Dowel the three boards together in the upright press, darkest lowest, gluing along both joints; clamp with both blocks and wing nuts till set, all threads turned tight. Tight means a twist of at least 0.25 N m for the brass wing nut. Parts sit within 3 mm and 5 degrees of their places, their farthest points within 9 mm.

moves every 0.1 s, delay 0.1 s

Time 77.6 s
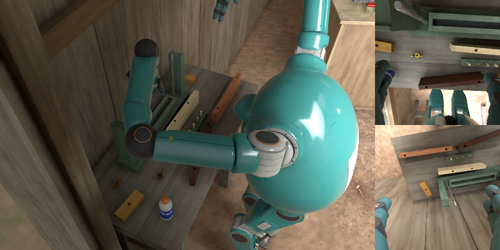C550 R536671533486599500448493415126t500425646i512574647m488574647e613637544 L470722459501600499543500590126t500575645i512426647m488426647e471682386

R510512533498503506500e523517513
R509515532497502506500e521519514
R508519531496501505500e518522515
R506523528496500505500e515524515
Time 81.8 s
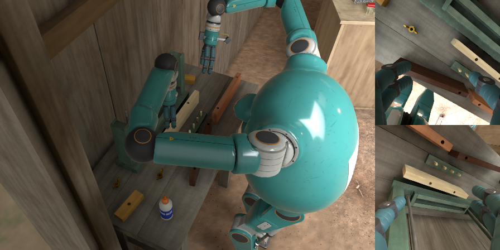C550 R517735528483592464513466407094t500445648i512556648m488556648e599682572 L484735458500600499489501599080t500553646i512456647m488456647e471683384

Ri500512498m500512498 L517516500500480499500t500491500i500512500m500512500
L517516499500481499500t500491500i500511500m500511500
L517516499500481500500t500491500i500506500m500506500
L517515499500481500500t500489500i500504500m500504500
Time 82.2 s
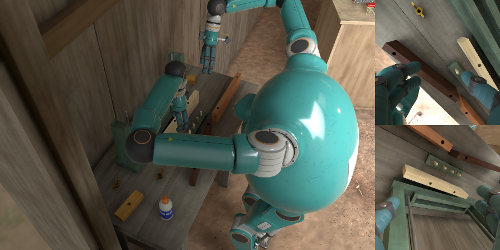C550 R517735528483592464513466407108t500437646i512562647m488562647e599682572 L491742458501600500460501592056t500543646i512469647m488469647e470686385

L517515499500480500500t500488500
L516516499500480500500t500491498i500509498m500509498
L517516499500481500500t500496499i500500499m500500499
L517515500500481500500t500498500
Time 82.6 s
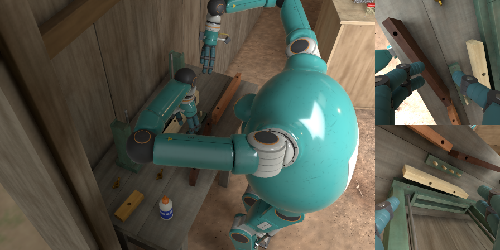C550 R517735528483592464513466407109t500436646i512563647m488563647e599682572 L499750458500600500433500574035t500529645i512476646m488476646e470689387

L517515499500481500500i500496501m500496501
L517516499500480499500
L517516499500480500500e500508507
L517516499500481500500e501507509
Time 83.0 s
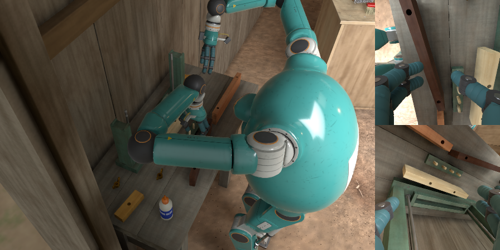C550 R517735528483592464513466407109t500436646i512563647m488563647e599682572 L507757457500600500414500551038t500528646i512473647m488473647e470694390

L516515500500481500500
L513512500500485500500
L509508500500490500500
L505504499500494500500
